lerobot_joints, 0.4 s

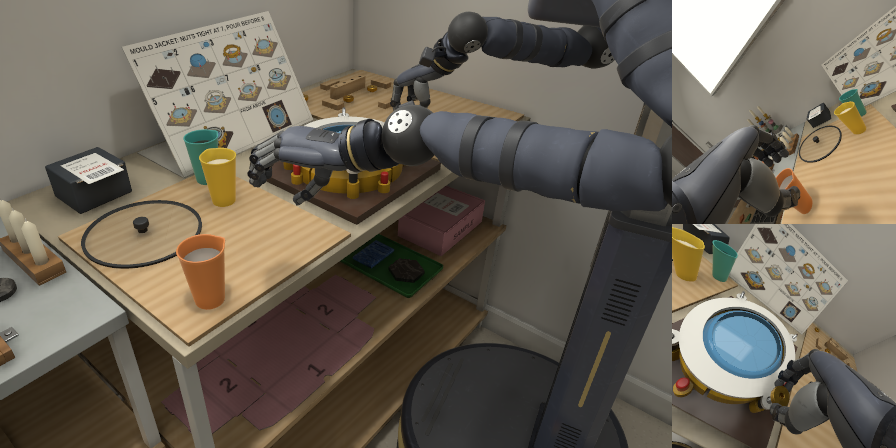R joints -6 21 -42 122 -20 -83 59, 366 -112 929, 0 1 -100, 98 -22 0, 21, tips 16 28 124, 24 62 126, 6 64 126, -10 43 56, -22 41 51. L joints -45 31 10 128 -19 -24 53, 374 354 999, 50 7 -87, -86 -11 -50, 44, tips 15 -18 124, 21 -76 125, 4 -77 125, -12 -77 121, -27 -78 109. Torso joints 887. Base. Camera -28 913 1396, 41 -72 -56, -87 -49 -1
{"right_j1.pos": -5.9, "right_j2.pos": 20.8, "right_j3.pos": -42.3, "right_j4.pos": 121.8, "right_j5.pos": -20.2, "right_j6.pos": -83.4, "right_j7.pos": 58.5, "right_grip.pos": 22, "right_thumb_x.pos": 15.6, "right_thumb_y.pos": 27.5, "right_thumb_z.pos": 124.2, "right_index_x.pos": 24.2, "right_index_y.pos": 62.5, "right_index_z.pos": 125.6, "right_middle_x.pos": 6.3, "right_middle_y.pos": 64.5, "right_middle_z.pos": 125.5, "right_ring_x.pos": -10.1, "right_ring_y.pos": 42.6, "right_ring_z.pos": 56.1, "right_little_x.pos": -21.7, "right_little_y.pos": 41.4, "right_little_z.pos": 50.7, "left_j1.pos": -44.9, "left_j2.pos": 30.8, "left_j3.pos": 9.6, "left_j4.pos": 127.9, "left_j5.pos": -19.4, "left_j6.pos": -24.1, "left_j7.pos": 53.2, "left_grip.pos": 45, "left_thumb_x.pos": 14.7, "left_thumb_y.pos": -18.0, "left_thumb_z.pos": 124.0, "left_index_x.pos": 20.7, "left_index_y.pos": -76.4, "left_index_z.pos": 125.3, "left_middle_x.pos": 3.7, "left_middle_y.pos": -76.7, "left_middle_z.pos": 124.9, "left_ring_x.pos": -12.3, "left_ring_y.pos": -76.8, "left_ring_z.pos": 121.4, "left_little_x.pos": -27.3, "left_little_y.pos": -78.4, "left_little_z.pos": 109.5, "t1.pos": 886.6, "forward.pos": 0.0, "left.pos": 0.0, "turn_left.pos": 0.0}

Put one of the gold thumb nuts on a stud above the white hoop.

{"right_j1.pos": -6.1, "right_j2.pos": 20.7, "right_j3.pos": -42.2, "right_j4.pos": 120.1, "right_j5.pos": -20.4, "right_j6.pos": -81.8, "right_j7.pos": 59.1, "right_grip.pos": 6, "right_thumb_x.pos": 17.0, "right_thumb_y.pos": 41.2, "right_thumb_z.pos": 120.4, "right_index_x.pos": 22.9, "right_index_y.pos": 55.0, "right_index_z.pos": 123.7, "right_middle_x.pos": 6.1, "right_middle_y.pos": 58.7, "right_middle_z.pos": 123.5, "right_ring_x.pos": -10.5, "right_ring_y.pos": 42.1, "right_ring_z.pos": 55.9, "right_little_x.pos": -21.3, "right_little_y.pos": 41.4, "right_little_z.pos": 50.6, "left_j1.pos": -45.0, "left_j2.pos": 30.7, "left_j3.pos": 9.6, "left_j4.pos": 127.9, "left_j5.pos": -19.4, "left_j6.pos": -24.1, "left_j7.pos": 53.2, "left_grip.pos": 46, "left_thumb_x.pos": 14.8, "left_thumb_y.pos": -17.7, "left_thumb_z.pos": 124.0, "left_index_x.pos": 20.7, "left_index_y.pos": -76.5, "left_index_z.pos": 125.3, "left_middle_x.pos": 3.7, "left_middle_y.pos": -76.7, "left_middle_z.pos": 124.9, "left_ring_x.pos": -12.3, "left_ring_y.pos": -76.9, "left_ring_z.pos": 121.4, "left_little_x.pos": -27.3, "left_little_y.pos": -78.5, "left_little_z.pos": 109.4, "t1.pos": 886.6, "forward.pos": 0.0, "left.pos": 0.0, "turn_left.pos": 0.0}
